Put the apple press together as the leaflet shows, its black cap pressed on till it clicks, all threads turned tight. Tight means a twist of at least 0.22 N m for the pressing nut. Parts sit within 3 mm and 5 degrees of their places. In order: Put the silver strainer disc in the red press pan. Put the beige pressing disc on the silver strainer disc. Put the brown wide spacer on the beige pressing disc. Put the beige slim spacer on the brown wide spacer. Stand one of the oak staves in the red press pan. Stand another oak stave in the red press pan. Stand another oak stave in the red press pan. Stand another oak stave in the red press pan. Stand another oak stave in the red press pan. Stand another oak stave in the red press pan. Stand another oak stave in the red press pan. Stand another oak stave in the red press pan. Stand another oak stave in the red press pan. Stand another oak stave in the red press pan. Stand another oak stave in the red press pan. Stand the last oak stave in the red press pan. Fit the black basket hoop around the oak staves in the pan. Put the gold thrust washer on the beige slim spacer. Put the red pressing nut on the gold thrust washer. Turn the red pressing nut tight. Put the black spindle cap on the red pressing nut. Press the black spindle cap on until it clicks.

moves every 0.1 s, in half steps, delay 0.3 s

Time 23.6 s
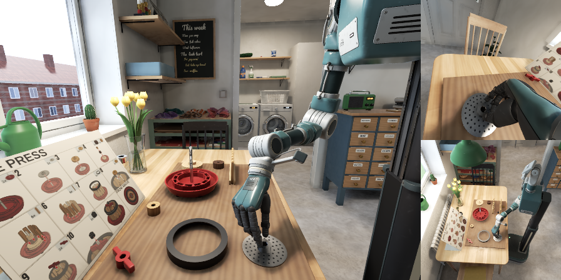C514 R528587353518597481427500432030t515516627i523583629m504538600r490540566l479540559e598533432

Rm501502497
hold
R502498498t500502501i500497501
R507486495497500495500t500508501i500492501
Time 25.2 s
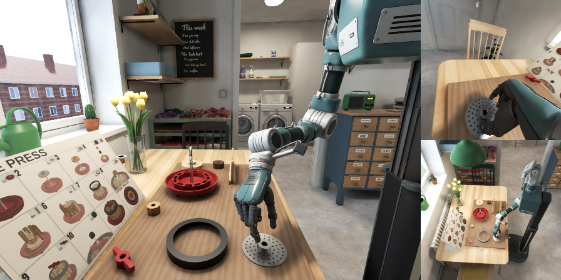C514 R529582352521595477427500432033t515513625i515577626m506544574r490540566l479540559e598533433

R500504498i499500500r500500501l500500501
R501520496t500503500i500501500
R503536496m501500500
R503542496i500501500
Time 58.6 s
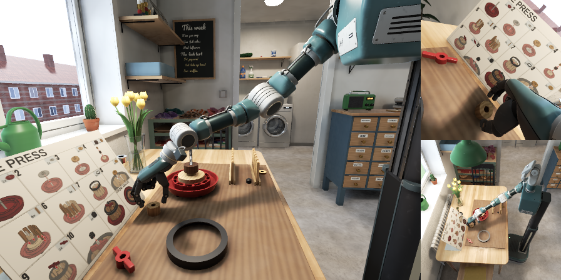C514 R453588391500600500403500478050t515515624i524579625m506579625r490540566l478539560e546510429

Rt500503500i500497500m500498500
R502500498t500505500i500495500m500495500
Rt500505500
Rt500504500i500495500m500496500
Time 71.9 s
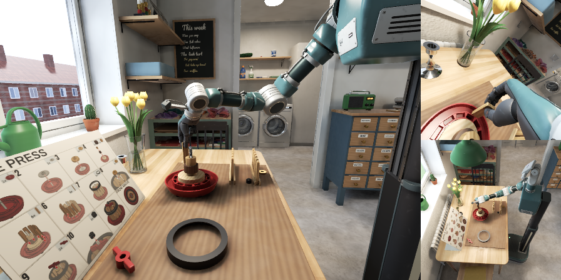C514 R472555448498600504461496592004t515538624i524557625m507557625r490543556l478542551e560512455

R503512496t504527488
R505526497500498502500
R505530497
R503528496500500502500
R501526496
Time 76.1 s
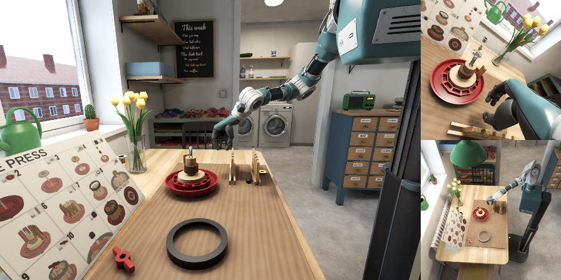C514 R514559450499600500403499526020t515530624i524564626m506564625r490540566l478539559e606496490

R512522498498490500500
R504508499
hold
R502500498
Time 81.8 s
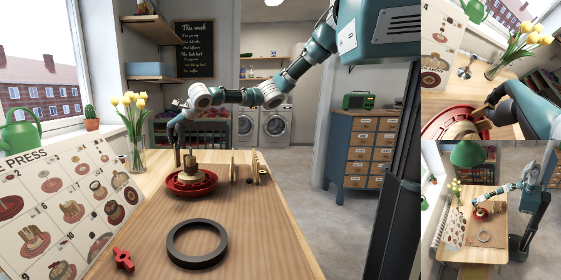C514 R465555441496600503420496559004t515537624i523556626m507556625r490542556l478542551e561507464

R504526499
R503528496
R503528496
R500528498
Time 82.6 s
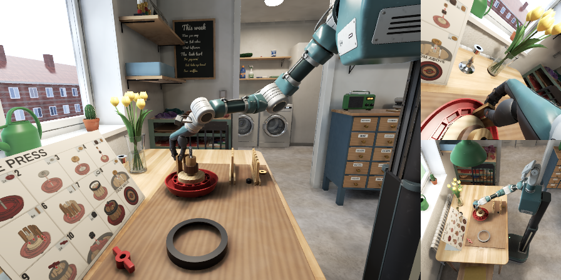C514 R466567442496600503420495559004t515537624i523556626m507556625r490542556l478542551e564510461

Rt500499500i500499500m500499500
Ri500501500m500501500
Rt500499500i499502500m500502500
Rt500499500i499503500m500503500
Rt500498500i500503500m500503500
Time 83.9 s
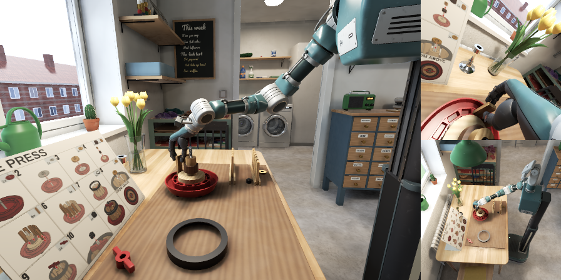C514 R466567442496600502420495559019t515530625i523564626m507564625r490540562l478540556e564511461

R533420508500494500500r500500502l500500502
R562450516500482498500
R583484524501476496500
R593510528498474498500l501499501
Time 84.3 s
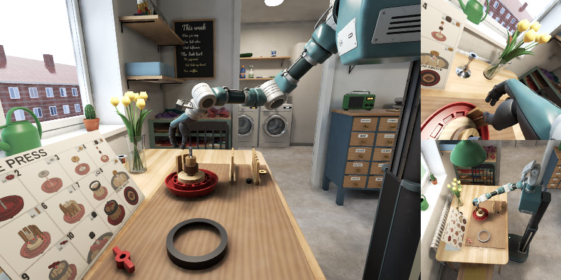C514 R469550443495600502419495558019t515530625i524564625m507564625r490540565l478540558e565506468

R595524528498474498500
R593530526499474496500e592466558
R593528526501474496500
R593528526500474498500
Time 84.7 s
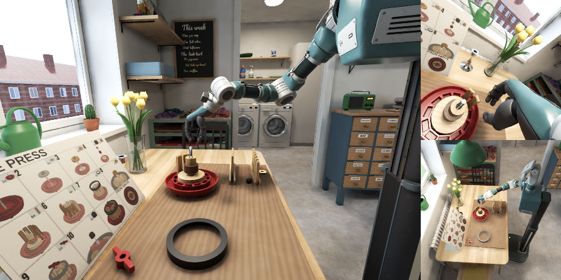C514 R488551449497600501409496542019t515530625i524564625m507564625r490540566l479539560e584503481

R595528528498474498500
R595530528498476498500
R579532523498480498500
R557536513500484498500
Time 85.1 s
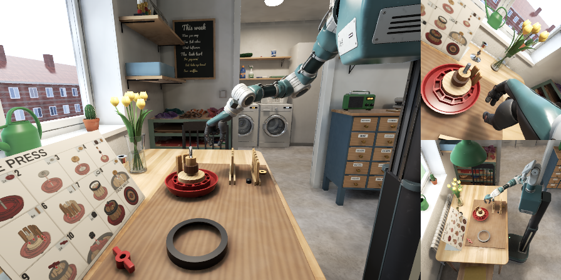C514 R508557455499600501403498523019t515530625i524564625m507564625r490540566l479539560e603493492

R531530507500490498500
R512516502
R504504501
hold
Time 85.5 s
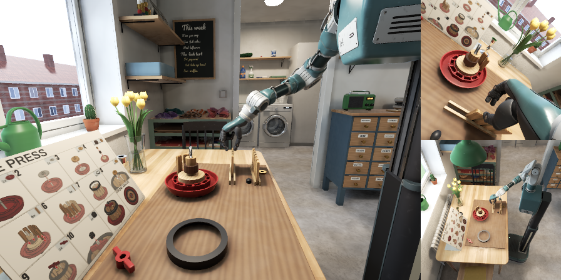C514 R521563459500600500401500512019t515530625i524564625m507564625r490540566l479539560e612487495

hold
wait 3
R500514488500502500500
R499528482500504500500
R500536486
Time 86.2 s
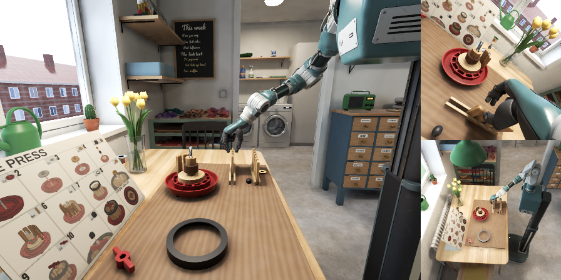C514 R522564459500600500401500511019t515530625i524564625m507564625r490540566l479539560e613486495

R501534494
R501520496
R500506498
hold
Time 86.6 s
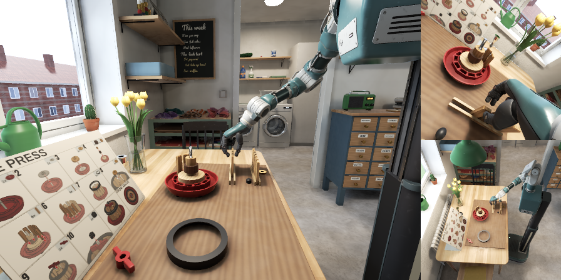C514 R521570457500600500401500513019t515530625i524564625m507564625r490540566l479539560e612492492

Rt500504500i500498500m499497500
Rt500506500i500496500m499494500
Ri500496500
Rt500506500i500496500m500494500
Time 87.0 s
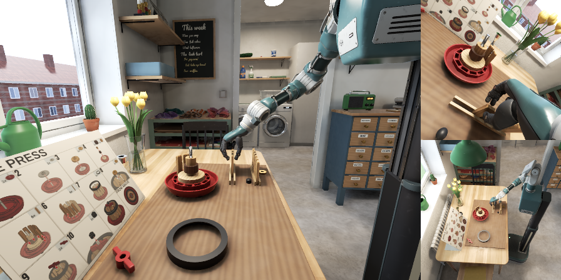C514 R521572457500600500401500513019t515530625i524564625m507564625r490540566l479539560e612492492

Rt500505500i500496500m500495500
Rt500501499i500496500m500499499
Rt500500499i500495500m500500499
Rt501513496i499496498m500494497r500500499l500500499
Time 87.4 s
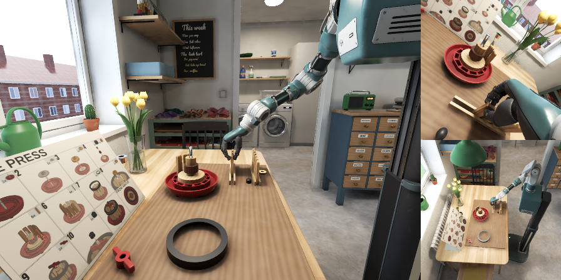C514 R521572457500600500401500513008t515536625i524559625m506558626r490540566l479539560e612492492

Rt503524492i498493497m500489496r500500497l500500497
Rt504532486i497490495m499485493l501500497
R503496496t504529487i497488495r500500497
R503474496t503528487i497487494m498484492r500500497l501501497
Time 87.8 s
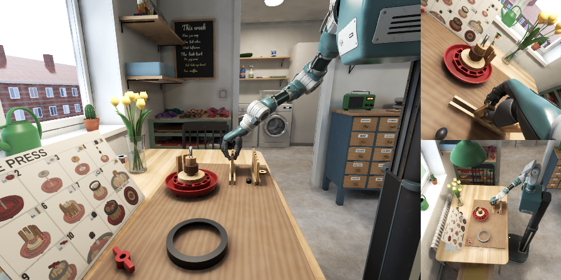C514 R521572457500600500401500513005t515537625i524558625m507558626r490540565l479539559e612492492

R502446498r500500497e501466518
R500424500r500500497
R498412498i498486495r500500497l500500498
R482408489
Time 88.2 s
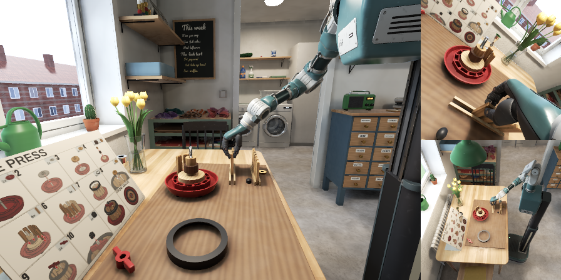C514 R521569457500600500401500513004t515538624i523558625m505557626r490540562l479539556e612491493

R461412479m502486493r500501497l500500498
R438430469
R419446464500500502500
R411454461t502528487r499501499l500501499
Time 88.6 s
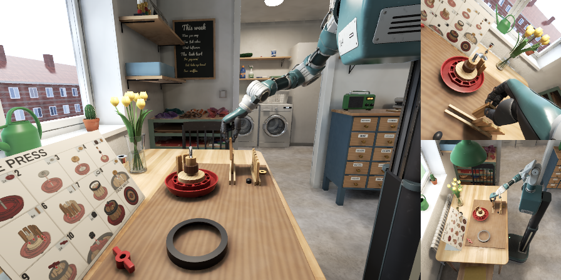C514 R519550456500600500401500513004t515538624i523558625m504556625r490540559l479540553e612483497

R412454459502498502500
R412454459502498502500e409518475
R412454459501500504500t501528487r500501499l500501499
R412454459
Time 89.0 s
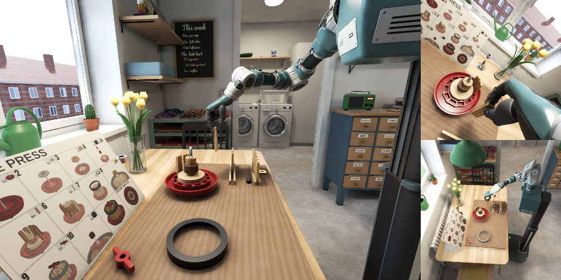C514 R501538449499600500401499513004t516538624i523558625m508557626r490541557l479540552e597489494

R412456459
R409466461501498504500
R411484461
R431526466
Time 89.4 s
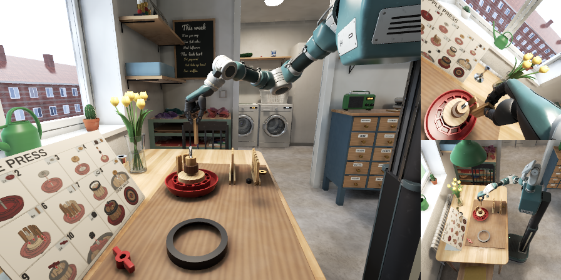C514 R479528440498600500401498512004t516538624i523558625m508557626r490542556l478542551e571493484

R453568476500500502500
R478596488e498530473
R495604495e512532480
R502594498t500527487r500501500e515530482
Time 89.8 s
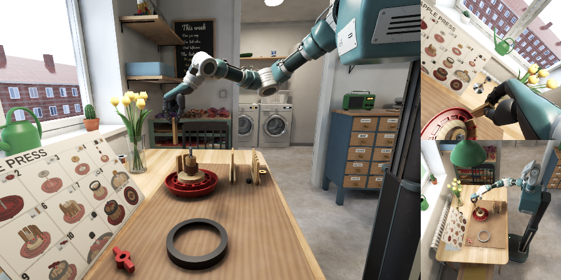C514 R464530433497600501401497511004t516538624i523558625m508557626r490542556l478542551e560494476

R504576499e511526484
R502544498
hold
hold
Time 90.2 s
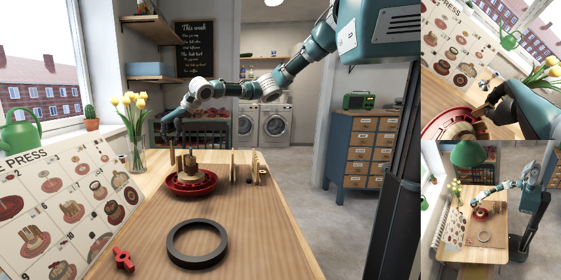C514 R462550433496600500401496511004t516538624i523558625m508557626r490542556l478542551e561500471

R502500498
hold
hold
hold
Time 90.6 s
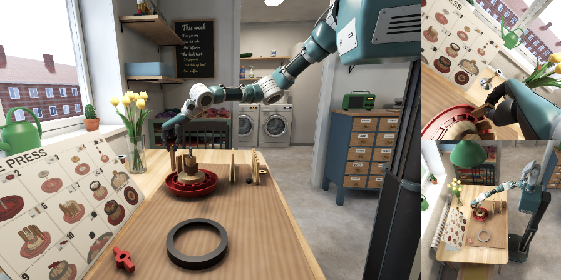C514 R462554433496600500401496511004t515538624i523558625m508557626r490543556l478542551e562502470

R504512501502496500500
R508526503504492501500
R507532505502492502500
R506528503502494502500t500527488i499488495m497485492
R504528501
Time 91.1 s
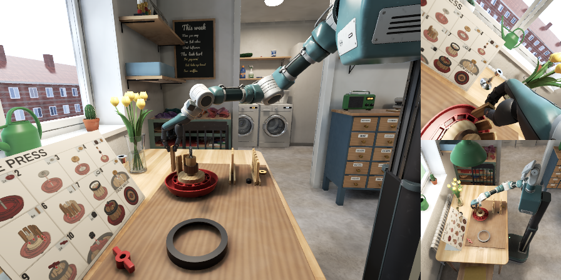C514 R462555433496600501401496510004t515538624i523558625m508557626r490543556l478542551e562502470

R502528498
R503530496
R502528498
R500518498
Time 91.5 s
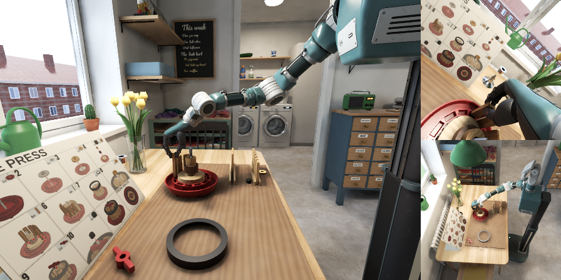C514 R463562434495600502400495506004t515538624i524557625m505557626r490543556l478542551e564504469

hold
hold
hold
Rt501514495i499494498m501493497
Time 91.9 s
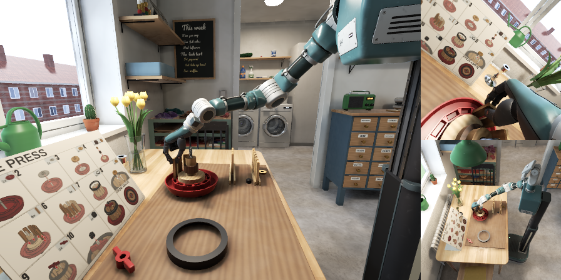C514 R463567434494600502400494506004t514538624i524557625m505557626r490543556l478542551e564506468

Rt499500500i500499500m500499500
Rt500499500i500501500m500501500
Rt500499500i500502500m499502500
Rt500499500i500503500m499502500
Rt500498500i500503500m499503500
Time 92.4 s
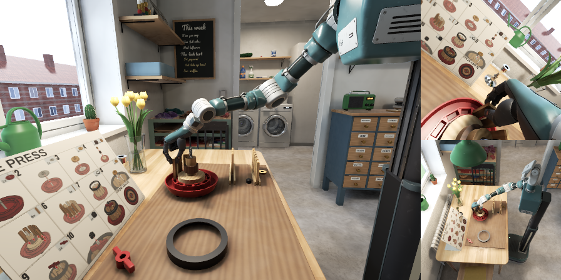C514 R463567434495600502400494506007t514536625i524558625m505557626r490543556l478542551e564506467

Rt501494500i500505500m500505500r500499502l500499503
R502498498i500503500m502504499r500498506
Rt501497499r500499505l501498506
Rr500499503l500499504
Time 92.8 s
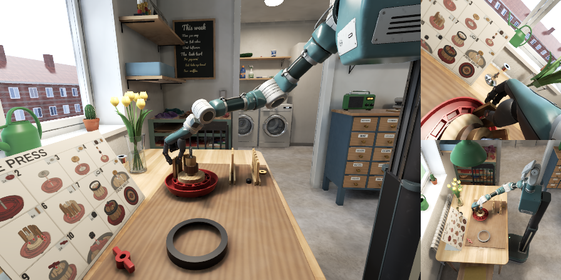C514 R463568434495600502400495506011t514535625i524561625m504560626r490543556l478542551e564506467

R502482498t500499500m501501500r500500502l500500502
R502450498i499501500r500500502l500500502
R504418499r500500502e495470530
R512400502r500500502
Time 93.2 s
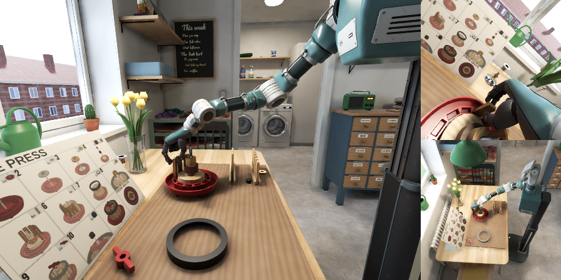C514 R463568434495600502400495506018t515530624i524564625m506564625r490541562l478540556e564506468

R534414516500500498500r500500502l500500502
R565446533
R587484547498502498500l501500501
R593516552499504496500r500499501
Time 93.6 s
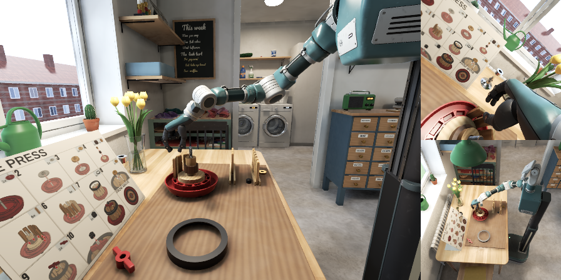C514 R464553435494600502400494506020t514529624i523565625m506564625r490541564l478539558e564501473

R593534550
R591538548498502498500
R591536548498502498500e587470539
R593536550499502496500e583462536
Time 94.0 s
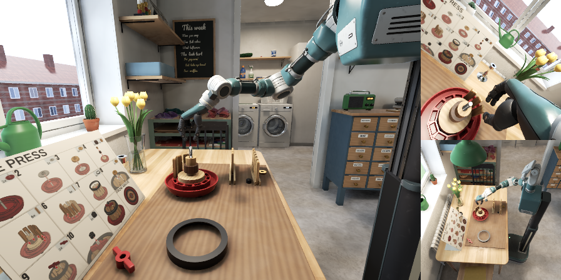C514 R481548444496600502400496508021t514529625i523565625m507564625r490541565l479539559e579497484

R593538550499502496500e582460530
R593538550498502498500e579458525
R585534547500504498500e569456522
R576530541
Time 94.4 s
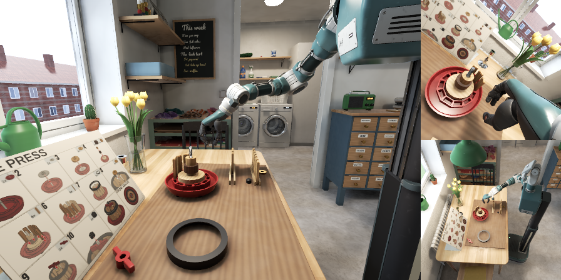C514 R503557457498600501400498509021t514529625i523565625m507564625r490540566l479540559e602490494

R554522527498502498500
R526510512
R506502501
R500500498
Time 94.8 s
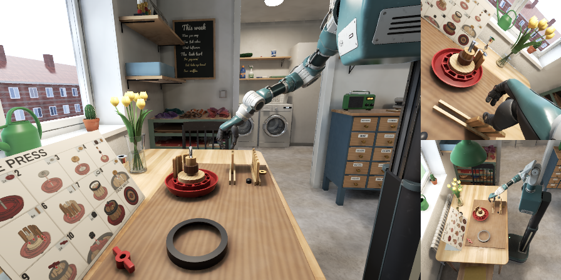C514 R521564467499600500401499511021t514529625i523565625m507564625r490540566l479539559e614482497

hold
hold
hold
hold
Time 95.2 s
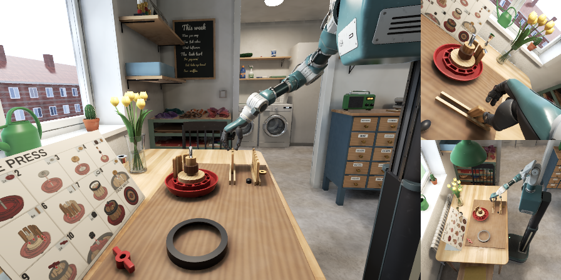C514 R522564468500600499401500511021t514529625i523565625m507564625r490540566l479539559e615481497

R502512490502502500500
R503526484
R502534486500502500500
R501532494
R500522498
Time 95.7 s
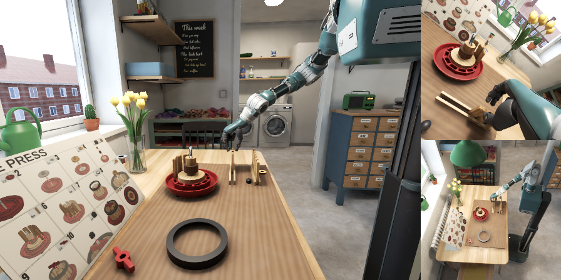C514 R523566467500600500401500512021t514529625i523565625m507564625r490540566l479540559e615482497

hold
hold
Rt501504500i500498500m500497500
Rt501506500i500496500m500495500
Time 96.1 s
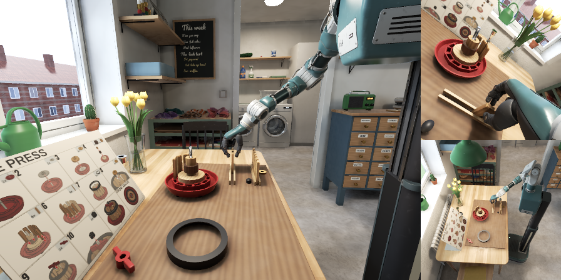C514 R522572466500600500401500513021t514529625i523565625m507564625r490540566l479539559e614487495

Ri500496500m500495500
Rt500505500i500495500m500495500
Rt500505500i500495500m500495500
Rt500505500i500495500m500495500
Rt500500499m500500499
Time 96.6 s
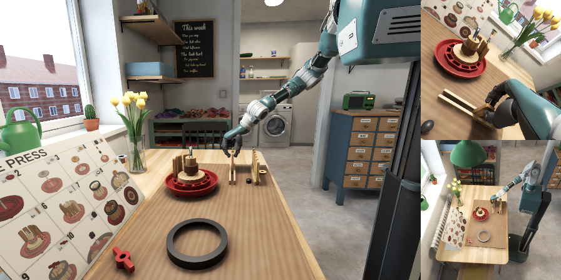C514 R523572466500600500401500513011t515534625i523561625m507560625r490540566l479539559e614487495

Rt501511496i499496498m499495497r500500499
Rt502522491i498492496m499491495r500500497l500500497
Rt503530487i498488495m499487494
R503494496t503528488i498487495m499487494r500500497
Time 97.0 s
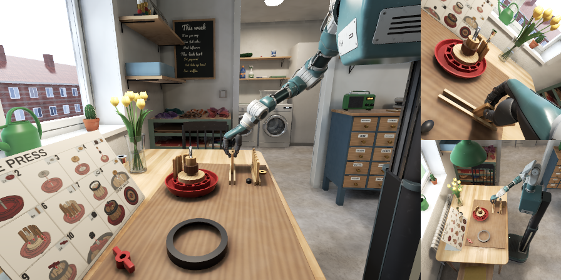C514 R522572466500600500401500513007t515535625i524558626m507557626r490540566l479540559e614487495

R503472496r500500497l501500498
R502448498t503526488m499486493l501501498
R500428498r500500497l501501498
R499414496r500500497l500500498
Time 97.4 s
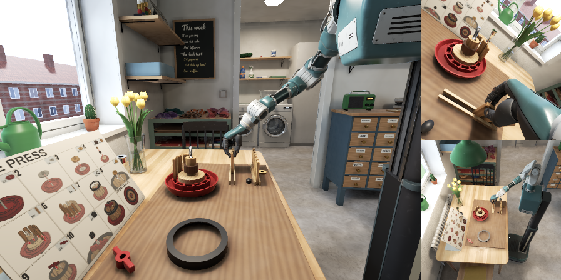C514 R523572466500600500401500513004t515538624i524557625m506557625r490540563l479540557e614487495

R491406490500498500500
R481406483500496500500r500501497l500500498
R457422466500488500500
R437442451500480500500
